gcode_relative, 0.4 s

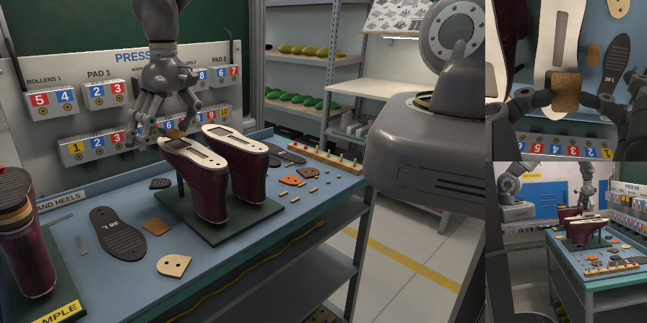R 614 26 228, 0 1 -100, 25 97 1, 36, tips 0 -31 158, 30 95 176, 0 28 160, -30 95 175. Base. Camera 108 547 479, 47 -78 -42, -86 -51 -2

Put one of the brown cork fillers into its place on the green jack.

G91 G1 X5.6 Y-17.1 Z-17.4 A-0.2 B0.0 C-1.1 S20.7
